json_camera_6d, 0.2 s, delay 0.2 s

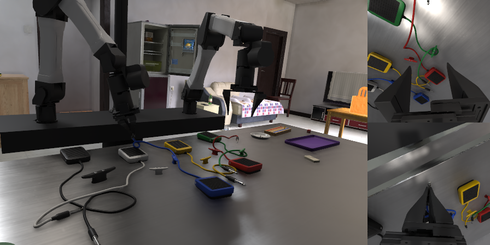R -171 35 898, 21 95 23, 96 -25 13, 5. L 187 -33 890, -7 99 13, 99 8 -11, 75. Camera 1088, 7 -97 -22
{"right": {"position": [-0.171, 0.035, 0.898], "rotation": [-0.182, -0.196, 0.964, 0.960, -0.247, 0.131], "gripper": 0.005}, "left": {"position": [0.187, -0.033, 0.890], "rotation": [0.119, -0.122, 0.985, 0.991, 0.081, -0.109], "gripper": 0.075}}

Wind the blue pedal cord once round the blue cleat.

{"right": {"position": [-0.180, 0.030, 0.863], "rotation": [-0.121, -0.156, 0.980, 0.924, -0.380, 0.054], "gripper": 0.001}, "left": {"position": [0.187, -0.032, 0.890], "rotation": [0.119, -0.121, 0.985, 0.991, 0.080, -0.110], "gripper": 0.075}}
